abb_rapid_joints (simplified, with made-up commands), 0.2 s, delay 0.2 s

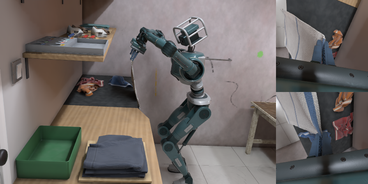R joints 131 32 -101 98 -78 85 -27, 492 -117 1139, 45 0 -89, 89 1 45, 4. L joints 128 33 -97 98 99 -88 -26, 493 123 1140, 45 0 -90, 89 0 45, 4. Torso joints 326. Base. Camera 550 2083 1516, -6 -95 -31, -100 4 6
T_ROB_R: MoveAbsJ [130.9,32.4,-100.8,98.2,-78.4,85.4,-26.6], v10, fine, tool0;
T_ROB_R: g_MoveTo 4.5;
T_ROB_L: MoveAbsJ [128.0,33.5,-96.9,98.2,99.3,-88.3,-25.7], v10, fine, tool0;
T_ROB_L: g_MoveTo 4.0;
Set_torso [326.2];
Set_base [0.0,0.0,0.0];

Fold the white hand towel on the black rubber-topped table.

T_ROB_R: MoveAbsJ [124.5,28.8,-103.6,89.0,-85.4,78.5,-31.5], v200, fine, tool0;
T_ROB_R: g_MoveTo 0.0;
T_ROB_L: MoveAbsJ [121.8,29.5,-99.9,88.5,92.1,-81.6,-31.2], v200, fine, tool0;
T_ROB_L: g_MoveTo 0.0;
